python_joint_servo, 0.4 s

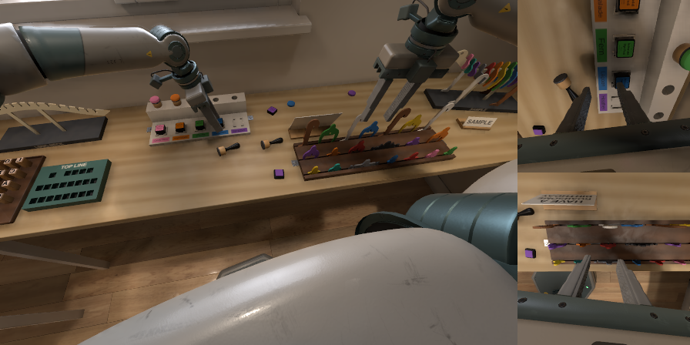R joints 116 87 -100 130 -78 101 -116, 383 -460 186, 0 0 -100, -34 -94 0, 50. L joints 97 12 -107 84 -76 62 -26, 637 -69 66, -1 -25 -97, 100 -8 1, 50. Torso joints 598. Base. Camera 119 -27 548, 49 -19 -85, -35 -94 0
right.servo_j([2.031, 1.519, -1.740, 2.275, -1.365, 1.770, -2.017])
right.gripper.move(0.050)
left.servo_j([1.695, 0.201, -1.859, 1.466, -1.320, 1.089, -0.459])
left.gripper.move(0.050)
torso.move(0.598)
base.move(0.000, 0.000, 0.000)

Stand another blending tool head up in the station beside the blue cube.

right.servo_j([2.032, 1.520, -1.739, 2.270, -1.363, 1.774, -2.021])
left.servo_j([1.606, 0.522, -1.862, 1.930, -1.595, 0.629, -0.073])
torso.move(0.595)
